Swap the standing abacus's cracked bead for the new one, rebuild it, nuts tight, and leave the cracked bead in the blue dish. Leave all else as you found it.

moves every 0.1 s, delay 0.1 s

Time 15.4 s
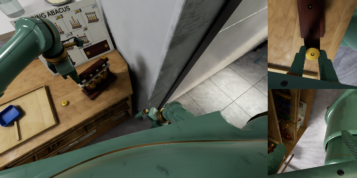C562 R515662281443582494574548453110e599599238 L439603319500600500561500421025e391567268

L500500501500446500500
L500500501500447500500
L500500501500446501500e495490502
L500500500500446501500
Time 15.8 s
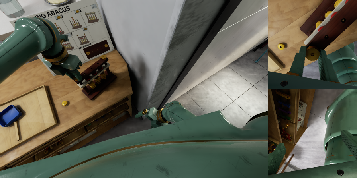C562 R515662281443582494574548453110e599599238 L439603319500600500599500488024e389562268

L500500500500447500500
L500500500500447500500
L500500500500447500500
L500500500499446500500
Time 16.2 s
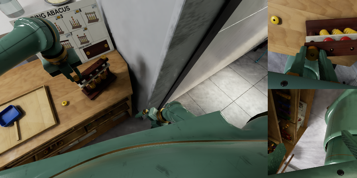C562 R515662281443582494574548453110e599599238 L439603319500600500580500561024e387557269

L500500500499446500500e498491502
L500500500499446500500
L501500500500445500500
L501500500499447500500
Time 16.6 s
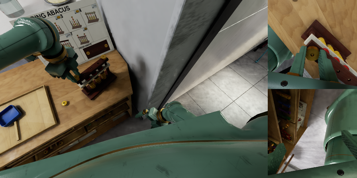C562 R515662281443582494574548453110e599599238 L439603319500600500513500599024e386552270

L501500500499446500500
L501500500499446500500
L500500500500447500500
L500500500500447500500e499492501
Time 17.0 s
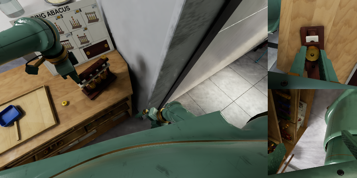C562 R515662281443582494574548453110e599599238 L439603319500600500439500579024e385547270

L500500501500446500500
L501500501500446500500
L501500501500446500500
L500500501500446500500
